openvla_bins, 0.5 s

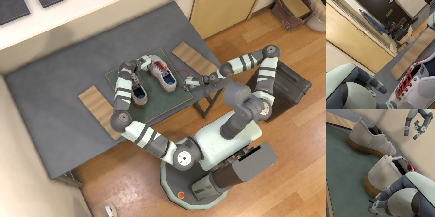R 132 -108 1579, -27 48 84, -88 -47 -2, 0, tips 12 36 105, 14 46 106, 5 38 54, -8 36 48. L -75 -224 1496, 16 15 98, -66 76 0, 9, tips 13 -24 105, 13 -54 105, 5 -36 62, -8 -34 55. Base. Camera 2260, 6 -35 -94

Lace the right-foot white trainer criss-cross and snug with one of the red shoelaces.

135 145 150 162 151 86 0 128 128 128 128 128 128 128 128 128 128 128 128 128 128 128 128 128 128 27 128 128 128 128 128 128 128 128 128 128 128 128 128 128 128
